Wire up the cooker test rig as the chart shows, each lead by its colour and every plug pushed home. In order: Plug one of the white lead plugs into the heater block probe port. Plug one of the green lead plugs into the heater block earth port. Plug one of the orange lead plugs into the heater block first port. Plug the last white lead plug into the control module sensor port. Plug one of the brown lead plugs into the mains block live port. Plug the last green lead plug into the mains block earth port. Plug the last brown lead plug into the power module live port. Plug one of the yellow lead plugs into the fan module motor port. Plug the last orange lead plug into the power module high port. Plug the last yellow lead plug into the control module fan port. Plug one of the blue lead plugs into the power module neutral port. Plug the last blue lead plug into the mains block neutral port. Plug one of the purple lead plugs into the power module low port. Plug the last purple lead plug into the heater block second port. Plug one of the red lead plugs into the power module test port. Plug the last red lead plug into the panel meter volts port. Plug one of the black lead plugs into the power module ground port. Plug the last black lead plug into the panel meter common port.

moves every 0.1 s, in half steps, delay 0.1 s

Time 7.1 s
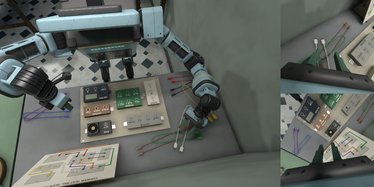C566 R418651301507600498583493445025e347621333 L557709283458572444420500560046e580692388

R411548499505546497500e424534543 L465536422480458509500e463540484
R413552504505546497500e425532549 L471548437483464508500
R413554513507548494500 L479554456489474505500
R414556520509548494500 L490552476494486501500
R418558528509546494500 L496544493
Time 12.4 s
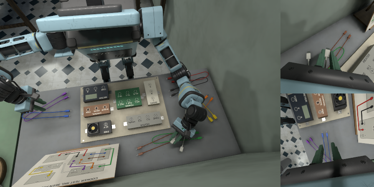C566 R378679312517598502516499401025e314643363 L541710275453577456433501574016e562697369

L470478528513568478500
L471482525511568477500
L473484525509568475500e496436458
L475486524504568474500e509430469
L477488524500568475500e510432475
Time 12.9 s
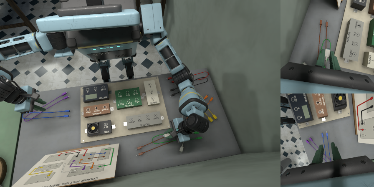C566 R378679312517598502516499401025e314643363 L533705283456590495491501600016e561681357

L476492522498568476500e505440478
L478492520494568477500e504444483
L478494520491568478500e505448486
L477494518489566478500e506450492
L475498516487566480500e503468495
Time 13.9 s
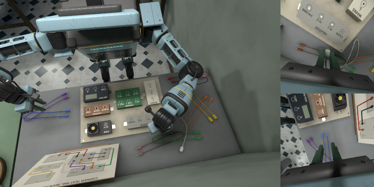C566 R378679312517598502516500401025e314643363 L520703292500600499593501538016e565664354

L465500510476568495500
L465500510475568500500
L464498511476568504500
L462498513477568506500
L458498514476568510500
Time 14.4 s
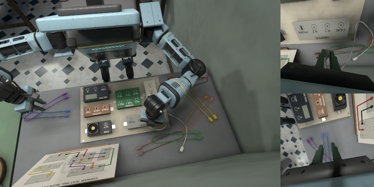C566 R378679312517598502516499401025e314643363 L510703295494597477597501475016e570666359

L457500517479568513500
L455498517481568515500
L453498519481568517500
L452498522484568520500
L450498524485568522500
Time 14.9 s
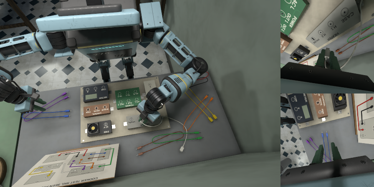C566 R378679312517598502516499401025e314643363 L498703300464589472563501422016e574672365

L449500529489568523500
L448506531491564523500
L457526525495542515500
L469548518498518507500
L484550510
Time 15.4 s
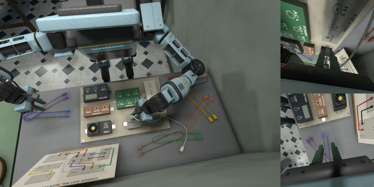C566 R378679312517598502516499401025e314643363 L486706307439579490517501402016e572680366

L495540503
L500522500
hold
hold
hold
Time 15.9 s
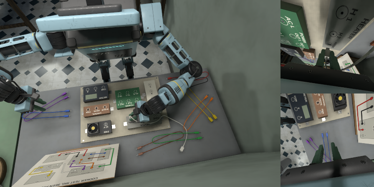C566 R378679312517598502516499401025e314643363 L484713307439578490517500401016e571682367

L502502500
L504506499
L506508499
L506508499
L506508499
L504508499
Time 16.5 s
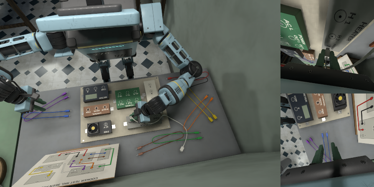C566 R378679312517598502516499401025e314643363 L486715307439578490517500401016e572683368

L500510500
L500510500
L500510502
L498512500
L498512500
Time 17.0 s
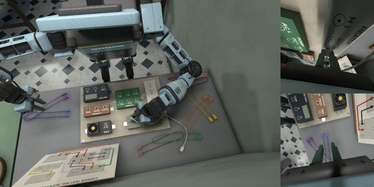C566 R378679312517598502516499401025e314643363 L486717307439578490517500401016e572684369

L498514500501500498500
L498518500
L498522500
L500524500
L500526500
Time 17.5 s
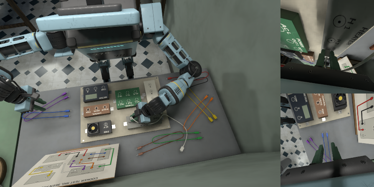C566 R378679312517598502516499401025e314643363 L486718307438578489517500401016e572684369

L500528500
L500526500
L500528500
L500502498502500500500
L500502500501500498500
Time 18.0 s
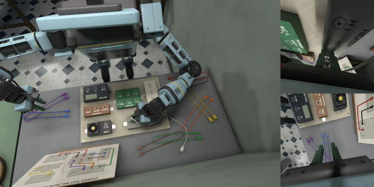C566 R378679312517598502516499401025e314643363 L486718307438578490517500401016e572685369

hold
hold
hold
hold
hold
L500502500500500500510
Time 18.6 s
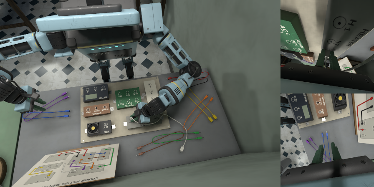C566 R378679312517598502516499401025e314643363 L486718307439578490517500401016e571685369

L500502500501500498509
hold
L498498500500500500500
L502496501
L513484503
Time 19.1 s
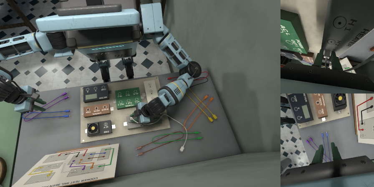C566 R378679312517598502516499401025e314643363 L486718307439579490517501401025e571684369

L528464504
L547440505
L560424508500500498500
L564416511500500492500
L567422507503500485521
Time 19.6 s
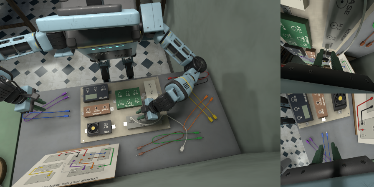C566 R378679312517598502516499401025e314643363 L499702309441580490517500401025e579676373

L580446491506502472500
L593470478507502459500e501444479
L604488471507502453500e497448478
L612500471509502451500e493456479
L616504470508502449500
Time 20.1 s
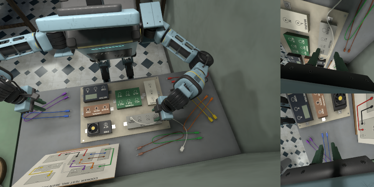C566 R378679312517598502516499401025e314642363 L524694304472596495515500401046e580663369

L616504468507502445500
L612508469507502443500
L610512470507500445500e487462479
L610520470507500445500e488462482
L610528472507502445500
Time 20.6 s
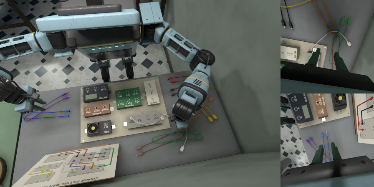C566 R378679312517598502516500401025e314643363 L554697296521598502514499401046e576654364

L607540473507504445500
L598550472506504447500
L591560474506502449500
L579566477505502453500
L560572484503502462500
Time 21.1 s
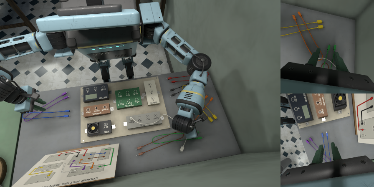C566 R378679312517598502516499401025e314643363 L579711290561579508512500401046e570658358

L538570489502502473500
L519562493501502485500
L505546497
L502524500
hold
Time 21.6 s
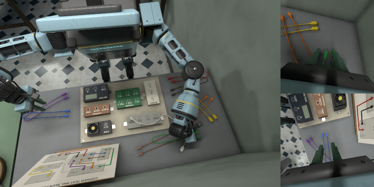C566 R378679312517598502516499401025e314643363 L584724288571570508512500401046e566665355

hold
L498500500500500500479
L500502502500502500500e502494500
L500506502
L502510501500504500500
L500512502
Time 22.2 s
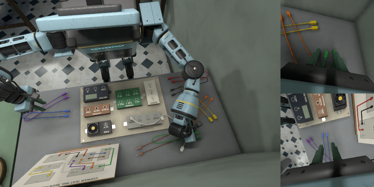C566 R378679312517598502516499401025e314643363 L584725288571570507510499400036e566665356

L502510501500504500500
L500510502500504500500
L500512502
L500512500
L500512500
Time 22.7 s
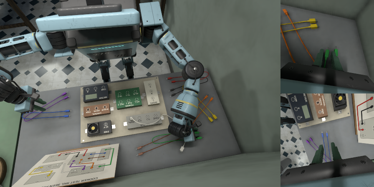C566 R378679312517598502516499401025e314643363 L585728289571570505508500400025e567666356

L500510500
L500508500
L500508500
L500510500
L500510500
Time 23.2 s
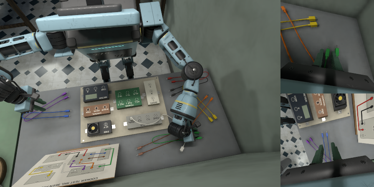C566 R378679312517598502516499401025e314643363 L585730289571570505508499400025e566667356

L500500500
hold
hold
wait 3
L500500500500500500475
hold
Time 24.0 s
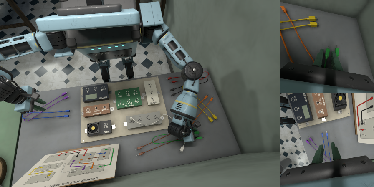C566 R378679312517598502516499401025e314643363 L585730289571570505508500400025e566667356

hold
hold
hold
hold
L500494500
L500478500
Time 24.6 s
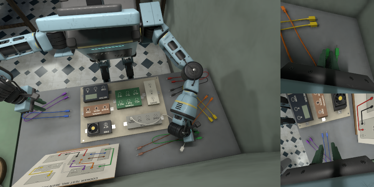C566 R378679312517598502516499401025e314643363 L585730289571570505508500400011e566667356

L500460500
L500446500
L500450500
L500470498
hold
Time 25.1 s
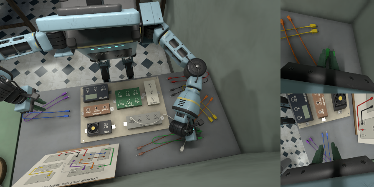C566 R378679312517598502516499401025e314643363 L584719289571570505508499400011e569662357

hold
hold
L478482509499500515500
L453464519497498532500
L441452527494498545500
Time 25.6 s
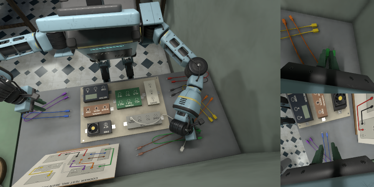C566 R378679312517598502516500401025e314643363 L580715291563577504508499400011e572660359

L435452528494496553500
L432452526495496557500e533478533
L432454524495496557500e531480536
L432456524493498557500
L430458527493498557500
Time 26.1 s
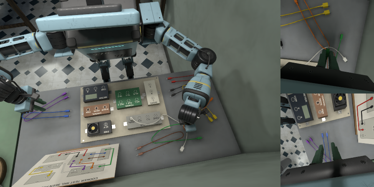C566 R378679312517598502516500401025e314643363 L562703298519598500511498401011e580656369

L428464527495496557500
L425468528495496557500
L421474529495498555500
L419480532493498555500
L415488533493498557500
